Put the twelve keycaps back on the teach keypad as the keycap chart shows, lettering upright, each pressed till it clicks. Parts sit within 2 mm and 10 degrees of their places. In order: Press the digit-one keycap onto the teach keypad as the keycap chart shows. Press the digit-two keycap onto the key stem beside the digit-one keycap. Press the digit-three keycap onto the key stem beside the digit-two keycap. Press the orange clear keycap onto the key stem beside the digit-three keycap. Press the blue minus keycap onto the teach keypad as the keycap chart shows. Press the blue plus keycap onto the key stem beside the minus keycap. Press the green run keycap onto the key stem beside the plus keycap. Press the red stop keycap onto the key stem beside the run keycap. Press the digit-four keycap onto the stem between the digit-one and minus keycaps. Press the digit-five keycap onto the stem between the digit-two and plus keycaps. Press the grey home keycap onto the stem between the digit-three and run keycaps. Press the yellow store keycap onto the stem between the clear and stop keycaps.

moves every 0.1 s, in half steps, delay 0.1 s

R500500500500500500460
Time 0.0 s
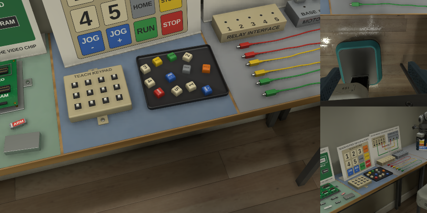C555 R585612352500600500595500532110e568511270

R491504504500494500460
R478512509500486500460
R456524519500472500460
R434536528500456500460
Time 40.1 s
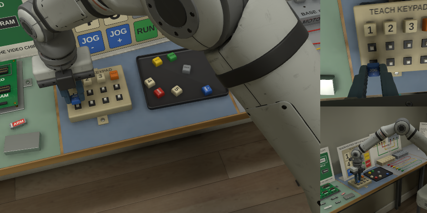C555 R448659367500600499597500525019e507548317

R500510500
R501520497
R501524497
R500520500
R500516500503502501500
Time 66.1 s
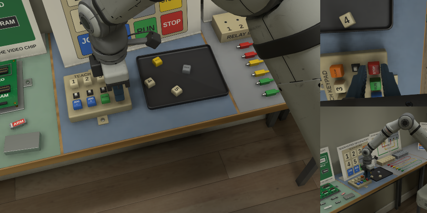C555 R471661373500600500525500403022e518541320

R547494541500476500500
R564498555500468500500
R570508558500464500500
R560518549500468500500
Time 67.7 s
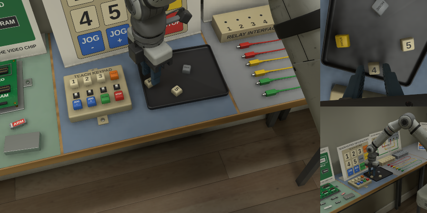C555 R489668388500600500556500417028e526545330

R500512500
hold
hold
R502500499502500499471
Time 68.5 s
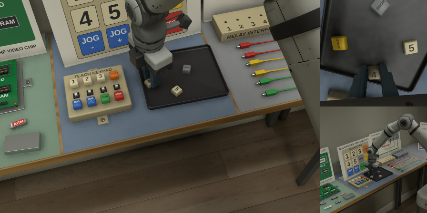C555 R489670388500600500556500417019e525546331

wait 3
R500482500
R499466498500498500500
R490460496500488500500
R477466492500476500500
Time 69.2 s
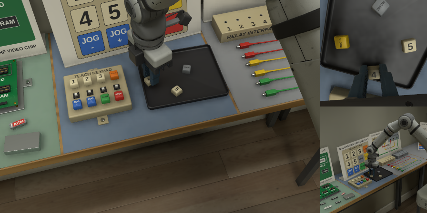C555 R489666388500600501557500418019e526543329

R452468488500456500500
R429464480500438500500
R404470473500424500500
R392482470499418498500
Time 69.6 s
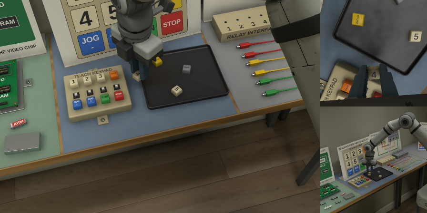C555 R481660386500600501577500437018e523543326

R385492468497414499500
R387498469498416501500
R401502472501426502500
R421506477501438502500
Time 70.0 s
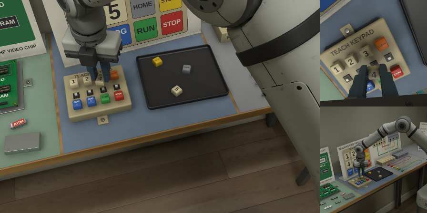C555 R458657380501600500599499490018e512548323

R445508484500456500500
R466508491500474500500
R483504496500488500500
hold
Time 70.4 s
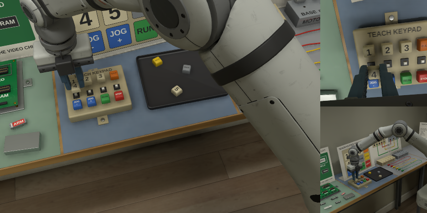C555 R446659376501600500597499523018e506553321

hold
hold
hold
R502510499
R504520500501500502500
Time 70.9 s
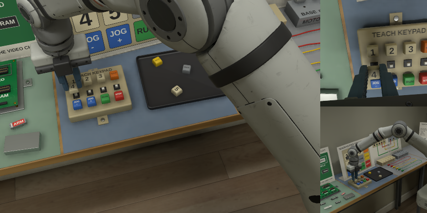C555 R445659376501600500597499525018e505554321

R503526501
R500520500
R499516498
R500514500
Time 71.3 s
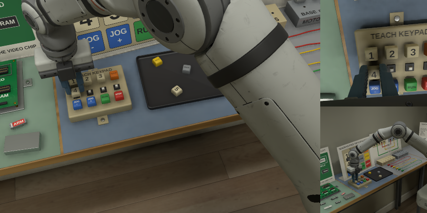C555 R446663376500600500597500525018e505555322

hold
R501510502
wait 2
R501506502
R500502500500500500515
R500500500500500500504
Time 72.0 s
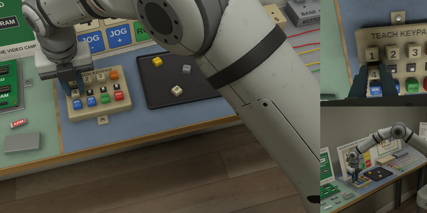C555 R445664376500600500597500525018e504556322

hold
hold
hold
hold
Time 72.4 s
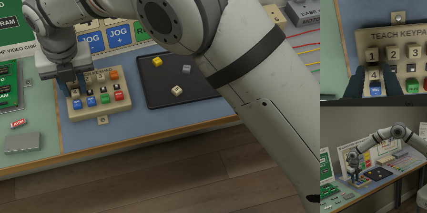C555 R445664376500600500597500525024e504556322

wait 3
R502486499
R504474500
R516474502500508500500
R534484503500518500506
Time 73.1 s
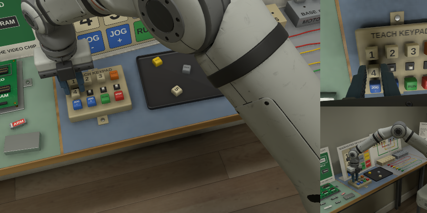C555 R446662376500600500597500525022e505554322

R561490505500532500500
R585490506500544500500
R605492508500556500500
R615496510499560498500
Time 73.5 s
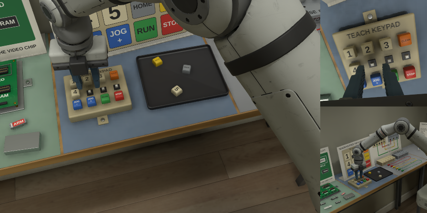C555 R457659377499600500600500505028e512548321

R619498511499562498500
R621500510500564500500
R619504509500564500500
R617508510500562500500
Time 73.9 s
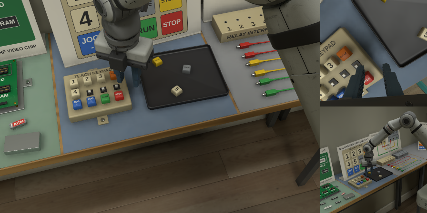C555 R480659379500600500593500463028e524539322

R602516509499554498500
R581522507499544498500
R552522504499530498500
R529518503500520500500
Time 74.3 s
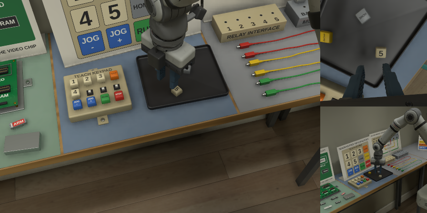C555 R501661380500600500572500430028e533536324

R513510501
hold
hold
hold
